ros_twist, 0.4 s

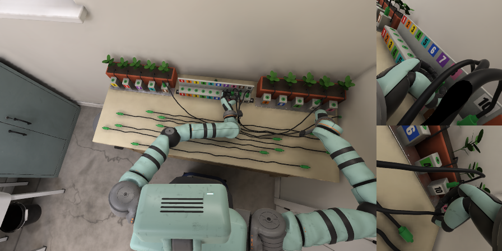R 542 -490 56, 3 -37 -93, 100 1 3, 0, tips 14 34 90, 16 41 91, 6 38 52. L 636 -96 61, 89 -43 -13, -43 -90 5, 9, tips 14 -24 91, 15 -55 91, 6 -37 62. Base. Camera 195 -36 940, 25 15 -96, 18 -98 -10

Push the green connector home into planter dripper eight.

right_twist: {linear: {x: 0.000, y: 0.000, z: 0.000}, angular: {x: 0.00, y: 0.00, z: 0.00}}
right_gripper: {position: 0.000}
right_thumb: {thumb_x: 0.000, thumb_y: 0.000, thumb_z: 0.000}
right_index: {index_x: 0.000, index_y: 0.000, index_z: 0.000}
right_middle: {middle_x: 0.000, middle_y: 0.000, middle_z: 0.000}
left_twist: {linear: {x: 0.000, y: 0.000, z: 0.000}, angular: {x: 0.00, y: 0.00, z: 0.00}}
left_gripper: {position: 0.001}
left_thumb: {thumb_x: 0.001, thumb_y: -0.013, thumb_z: -0.007}
left_index: {index_x: 0.002, index_y: 0.018, index_z: -0.006}
left_middle: {middle_x: 0.000, middle_y: 0.000, middle_z: -0.003}
cmd_vel: {linear: {x: 0.000, y: 0.000}, angular: {z: 0.000}}
